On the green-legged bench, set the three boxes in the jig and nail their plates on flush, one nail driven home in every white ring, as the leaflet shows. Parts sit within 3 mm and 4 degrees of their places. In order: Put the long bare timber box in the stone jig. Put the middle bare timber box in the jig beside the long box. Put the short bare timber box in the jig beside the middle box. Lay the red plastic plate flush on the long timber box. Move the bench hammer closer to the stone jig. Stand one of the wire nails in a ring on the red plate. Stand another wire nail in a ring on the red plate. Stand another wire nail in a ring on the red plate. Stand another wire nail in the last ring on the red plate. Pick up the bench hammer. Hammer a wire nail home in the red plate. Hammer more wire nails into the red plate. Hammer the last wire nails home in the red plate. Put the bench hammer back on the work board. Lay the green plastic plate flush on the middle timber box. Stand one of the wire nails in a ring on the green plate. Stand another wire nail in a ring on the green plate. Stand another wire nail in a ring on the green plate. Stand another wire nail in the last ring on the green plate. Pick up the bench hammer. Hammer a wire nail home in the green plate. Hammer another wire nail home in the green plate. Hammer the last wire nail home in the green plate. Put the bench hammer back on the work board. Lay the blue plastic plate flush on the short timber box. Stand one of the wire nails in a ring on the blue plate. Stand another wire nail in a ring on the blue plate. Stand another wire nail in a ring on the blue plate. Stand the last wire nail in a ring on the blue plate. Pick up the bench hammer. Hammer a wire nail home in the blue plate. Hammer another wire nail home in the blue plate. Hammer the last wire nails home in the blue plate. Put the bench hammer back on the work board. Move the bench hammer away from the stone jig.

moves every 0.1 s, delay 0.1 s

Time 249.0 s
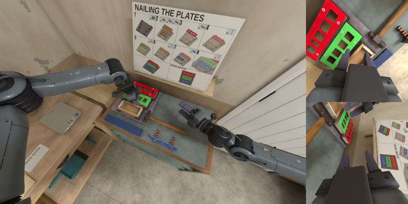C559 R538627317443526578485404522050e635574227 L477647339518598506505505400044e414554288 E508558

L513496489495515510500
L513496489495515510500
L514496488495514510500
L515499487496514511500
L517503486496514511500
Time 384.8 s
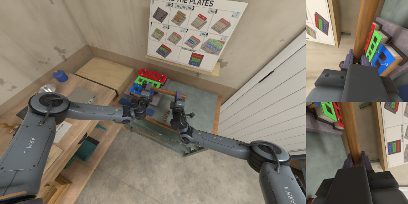C559 R541638351511513599514402511028e602607255 L495633364520514597486598489024e412579290 E508558

R498509499497499491500 L500525496497499491500
R494538484490500476500 L495581483490500476500e510549495
R496510494499500497500 L499517492499501497500e504506500
R502467516510500524500 L506424514510501524500e492454506
R502485512503500509500 L505469510503500508500e496484502
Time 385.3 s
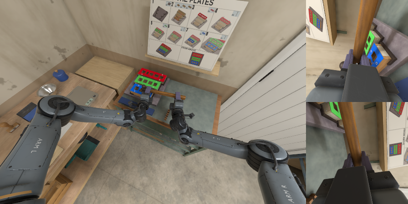C559 R541641351511513598510401512028e601607256 L494638363520514597490599488024e414585290 E508558

R495534488490500478500 L497573488491500477500e509546494
R495532481493500483500 L496563481493501484500e510534498
R501481504507500515500 L504453501506501516500e495467504
R505464520509500522500 L507427516508500523500e490455504
R500503505498500496500 L502510505498500495500e502508499
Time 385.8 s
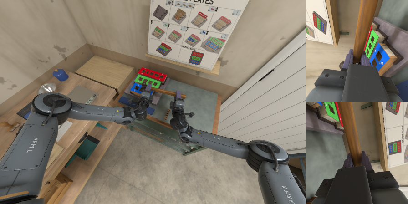C559 R541637353511510599518402508029e602607255 L496630365520513597482598491025e412578290 E508558

R494543480489500474500 L494589481489500474500e511554494
R496516486497500495500 L498526485498500495500e506512500
R504464515511500526500 L505422512510500526500e491451505
R504475517506500513500 L505450515505500513500e492472502
R498526493492500482500 L497557493492500482500e505536495
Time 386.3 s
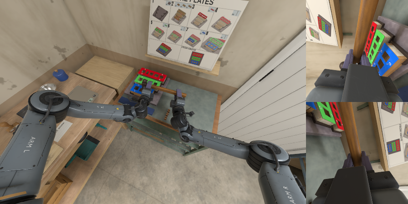C558 R541637354511510599516402509029e601608254 L496631366520512597485598491024e413579289 E508558

R494540478490500479500 L493579478490500480500
R500494496503500509500 L501479495503501508500
R505462520510500524500 L506423516508500526500e488451504
R502492509501500502500 L503487509501500502500e499493501
R496541483489500475500e489502506 L494585484489500474500e511552495
